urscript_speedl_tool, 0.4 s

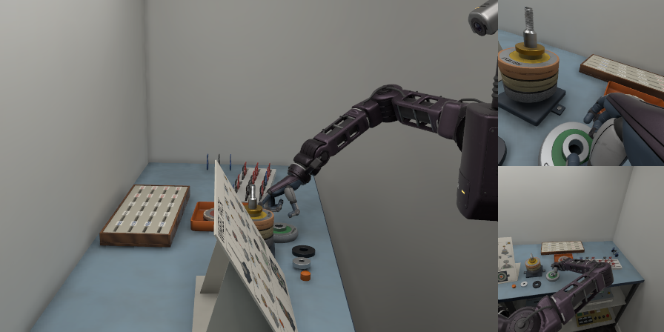R 86 543 1493, 1 88 -47, -100 0 -1, 28, tips 13 11 91, 13 67 91, 5 37 62, -8 34 56, -18 33 50. Base. Camera 1492, 0 26 96, 100 -2 0

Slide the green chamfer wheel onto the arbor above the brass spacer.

speedl(in_tool([-0.018, -0.001, 0.039, 0.00, 0.00, 0.00]), a=5)
rq_move(164)
set_thumb([0.000, 0.000, 0.000])
set_index([0.000, 0.000, 0.000])
set_middle([0.000, 0.000, 0.000])
set_ring([0.000, 0.000, 0.000])
set_little([0.000, 0.000, 0.000])
set_base([0.000, 0.000, 0.000])
